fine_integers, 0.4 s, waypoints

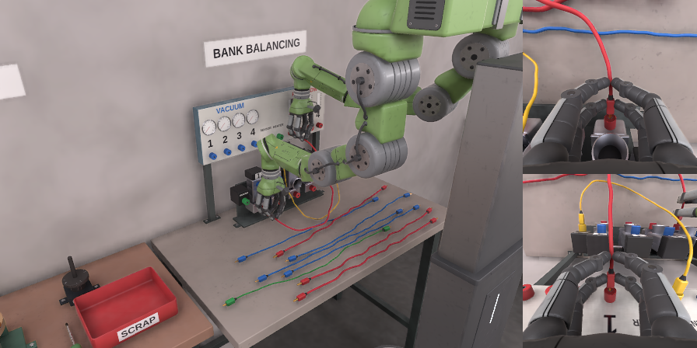R 632 -73 1055, 0 0 -100, -6 100 0, 1, tips 19 -6 148, 18 12 148, -18 12 146, -18 -10 145. L 524 157 847, 0 0 -100, 0 100 0, 1, tips 18 9 148, 18 -8 148, -18 -10 146, -18 13 146. Base. Camera -445 889 1590, 73 -52 -43, -59 -81 -3
63157,-7290,105534,933,-31374,-59,123,1896,-553,14772,1842,1170,14816,-1842,1246,14572,-1843,-1030,14530,52387,15681,84659,65,31390,-50,98,1839,910,14796,1842,-788,14842,-1842,-988,14598,-1842,1284,14589,0,0,0

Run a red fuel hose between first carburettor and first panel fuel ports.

64540,-7290,106017,913,-31401,-80,0,1861,2565,12738,1842,-3050,11816,-1842,-2550,12148,-1842,2499,12263,54772,15650,85675,82,31336,-51,0,1823,-2245,12840,1842,3493,11667,-1842,2695,12138,-1842,-2465,12215,-42,-5,1
